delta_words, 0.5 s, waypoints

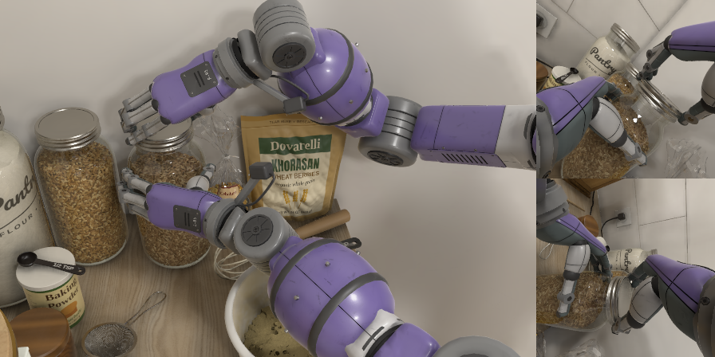R -134 427 675, -43 75 51, -79 -4 -61, 80, tips 11 2 125, 19 100 126, 2 93 125, -12 96 122. L -133 501 661, -22 22 95, 97 5 22, 96, tips 17 13 123, 21 -110 121, 4 -111 123, -13 -108 122. Camera 1583, 1 61 79, 100 -2 0

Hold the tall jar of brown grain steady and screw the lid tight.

R left 4 down 13 away 1 cw 22 tipright 2 close 15t507545493i501474503m502491500r500500500 L left 4 down 3 tipaway 0 close 2t497494502i500501501m500501500r501502500
